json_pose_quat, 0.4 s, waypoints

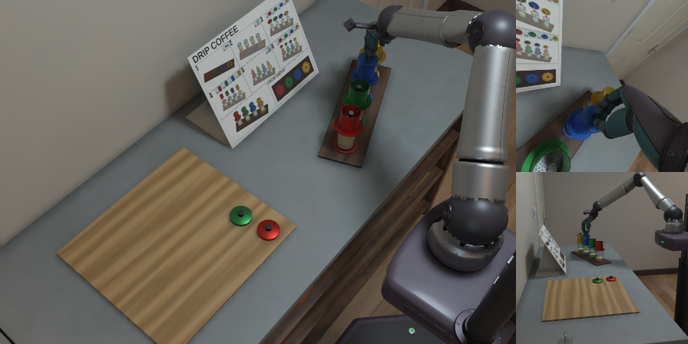R 563 -438 1050, 0 0 -100, 61 -79 0, 5, tips 15 35 124, 24 59 126, 6 52 124, -10 43 56, -22 42 51. Base. Camera -11 747 2180, 39 -46 -80, -76 -65 0
{"arm": {"position": [0.563, -0.438, 1.050], "rotation": [0.000, 0.947, 0.321, 0.001], "gripper": 0.005, "thumb": [0.015, 0.035, 0.124], "index": [0.024, 0.059, 0.126], "middle": [0.006, 0.052, 0.124], "ring": [-0.010, 0.043, 0.056], "little": [-0.022, 0.042, 0.051]}, "base": [0.000, 0.000, 0.000]}

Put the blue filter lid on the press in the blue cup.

{"arm": {"position": [0.562, -0.439, 1.040], "gripper": 0.000, "thumb": [0.019, 0.045, 0.121], "index": [0.022, 0.048, 0.122], "little": [-0.021, 0.041, 0.052]}}
